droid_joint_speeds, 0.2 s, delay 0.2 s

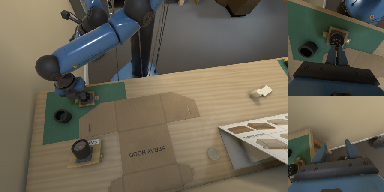R joints -36 -31 121 -45 -107 -74, 249 -279 126, 17 -72 -67, -97 -24 0, 59. L joints -44 35 51 0 -85 70, 477 -168 82, 1 0 -100, -44 90 0, 11. Torso joints 831. Base. Camera 645 125 649, -37 -2 -93, -18 98 5

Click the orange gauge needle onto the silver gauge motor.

[0.00, 0.00, 0.00, 0.00, 0.00, 0.00, 0.37, -0.03, 0.00, -0.03, 0.00, 0.03, 0.03, 1.00, 0.000, 0.000, 0.000, 0.00]
